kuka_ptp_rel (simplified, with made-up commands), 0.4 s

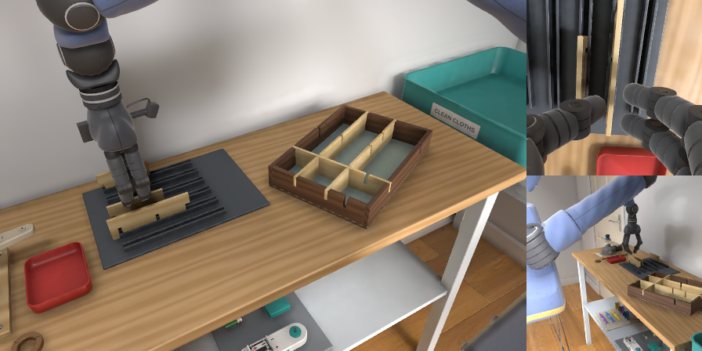R joints 116 -4 -111 86 -69 30 -1, 711 241 958, -4 0 -100, -100 -3 4, 14, tips 0 -19 177, 15 17 178, -15 17 178. Torso joints 584. Base. Camera 76 289 1425, 71 -36 -61, -48 -88 -4

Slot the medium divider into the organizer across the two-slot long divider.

PTP_REL {A1 0.32, A2 -0.54, A3 -1.06, A4 -0.34, A5 1.45, A6 0.70, A7 1.49}
GRIP(13.6)
SET_torso({t1 -1.5})
